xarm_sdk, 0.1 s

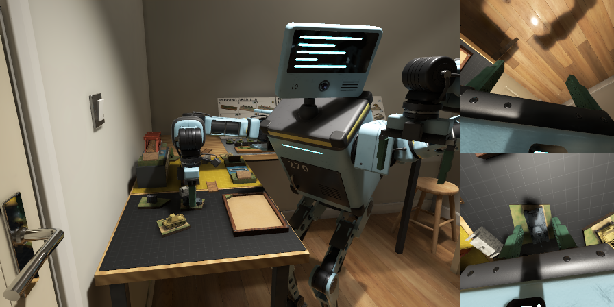R 570 -166 30, 0 1 -100, 56 83 1, 51. L 369 394 230, 0 0 -100, 0 100 0, 110. Base. Camera 1068 549 442, -66 -70 -28, -73 68 0
right.set_servo_cartesian([569.7, -165.8, 30.1, 179.6, 0.0, 145.9])
right.set_gripper_position(395)
left.set_servo_cartesian([368.5, 393.9, 230.3, 180.0, 0.0, -179.9])
left.set_gripper_position(850)
base.move(0.0, 0.0, 0.0)

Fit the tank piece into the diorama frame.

right.set_servo_cartesian([569.6, -165.6, 26.6, 179.5, 0.0, 145.9])
left.set_servo_cartesian([368.4, 394.0, 230.3, 180.0, 0.0, -179.9])
